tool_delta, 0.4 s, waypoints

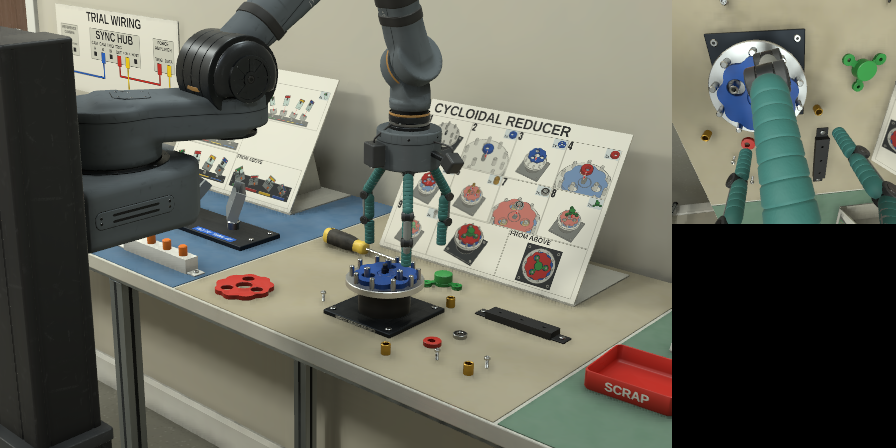R 115 548 1503, 0 100 0, 5 0 100, 118. Base. Camera 655, 0 32 95, 100 -1 0

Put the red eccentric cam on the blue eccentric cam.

R483449493500500554460
